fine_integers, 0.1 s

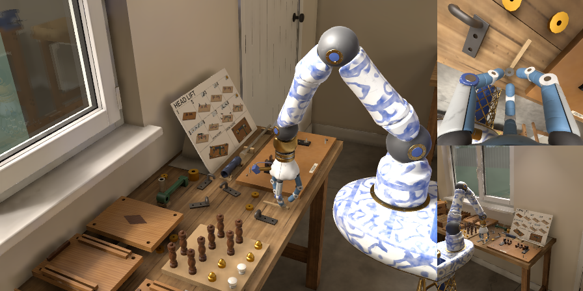R 397 22 38, 0 1 -100, 0 -100 -1, 26, tips 0 -21 146, 18 10 147, -18 11 147. Base. Camera -14 1174 893, 43 -77 -47, -88 -46 -5
39736,2248,3764,-31354,40,18,2622,0,-2102,14621,1834,1032,14655,-1834,1077,14659,0,0,0

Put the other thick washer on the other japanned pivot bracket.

39811,2164,2632,-31348,44,-4,2637,0,-2110,14621,1811,1010,14694,-1839,1089,14655,0,-7,-2
